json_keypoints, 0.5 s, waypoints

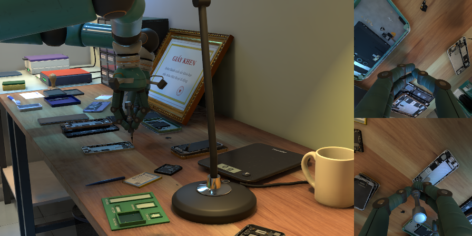R 500 -114 72, 1 0 -100, -66 75 -1, 3, tips 0 -9 145, 12 9 146, -12 13 145. L 563 42 38, -28 -12 -95, -70 -65 29, 0, tips 0 6 145, 12 -4 146, -12 -3 146. Base. Camera 71 -1256 391, 43 87 -25, 90 -45 -2
{"right": {"points": [499.4, -113.9, 192.1, 508.0, -122.9, 72.2, 492.7, -105.6, 72.0], "thumb": [0.0, -9.3, 145.1], "index": [11.5, 8.8, 145.8], "middle": [-11.5, 13.0, 145.4]}, "left": {"points": [596.5, 56.1, 152.2, 556.1, 35.0, 40.8, 570.1, 48.1, 35.0], "thumb": [0.0, 5.7, 145.1], "index": [11.5, -3.9, 146.2], "middle": [-11.5, -3.2, 146.3]}, "base": [0.0, 0.0, 0.000]}

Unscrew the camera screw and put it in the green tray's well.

{"right": {"points": [496.5, -113.0, 192.0, 494.5, -122.1, 72.0, 500.3, -103.0, 72.1], "thumb": [0.0, 11.4, 134.1], "index": [11.5, -0.9, 141.9], "middle": [-11.5, -9.0, 134.4]}, "left": {"points": [596.9, 56.2, 152.0, 556.4, 35.1, 40.6, 570.4, 48.2, 34.8], "thumb": [0.0, 3.9, 144.4], "index": [11.5, -2.4, 145.4], "middle": [-11.5, -1.6, 145.9]}}
